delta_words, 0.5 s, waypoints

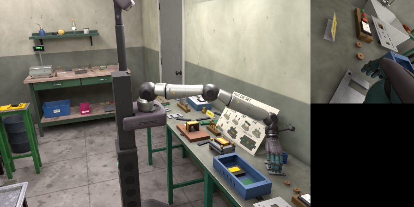R 597 736 1078, 2 100 -2, -19 -2 -98, 84, tips 15 -2 124, 21 96 126, 4 96 125, -13 97 121, -28 97 106. Base. Camera 1625, -1 33 94, 100 4 0

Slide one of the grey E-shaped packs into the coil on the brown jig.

R right 1 down 25 near 1 tipaway 0 close 1t500499501i500500500m500500500r500500500l500500500 B500500500
